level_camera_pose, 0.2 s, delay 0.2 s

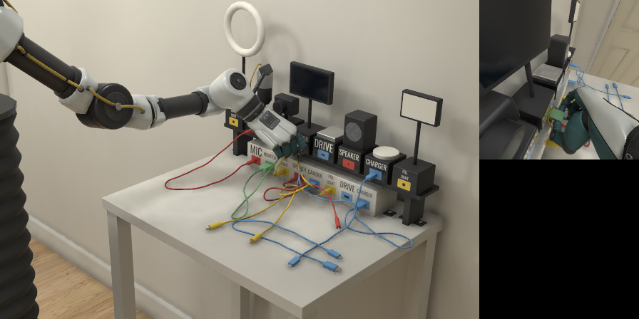R 131 721 1656, 34 88 35, 71 0 -70, 5, tips 19 32 107, 18 61 108, 6 44 64, -10 41 57, -21 40 52. Base. Camera 809, 0 41 91, 100 -1 0
R533680664534588535571500430005t500500500i500500500m500500500r500500500l500500500 B500500500

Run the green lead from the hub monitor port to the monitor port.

R532680662534588534571500430000t502526483i505476483m500501499r500501499l500501499
